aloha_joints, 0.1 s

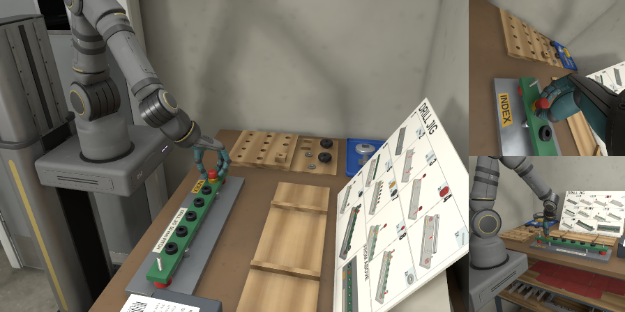R joints 24 8 -6 132 60 41 -115, 395 -71 75, 1 0 -100, 79 61 1, 22, tips 13 22 104, 20 56 105, 6 58 105. Torso joints 520. Base. Camera 666 -793 534, -25 84 -48, 96 26 -4
[0.421, 0.133, -0.101, 2.301, 1.047, 0.723, -2.003, 0.28, 0.013, 0.022, 0.104, 0.020, 0.056, 0.105, 0.006, 0.058, 0.105, 0.520, 0.000, 0.000, 0.000]

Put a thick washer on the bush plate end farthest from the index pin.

[0.421, 0.133, -0.101, 2.301, 1.047, 0.723, -2.004, 0.36, 0.013, 0.019, 0.104, 0.020, 0.060, 0.105, 0.006, 0.060, 0.105, 0.520, 0.000, 0.000, 0.000]
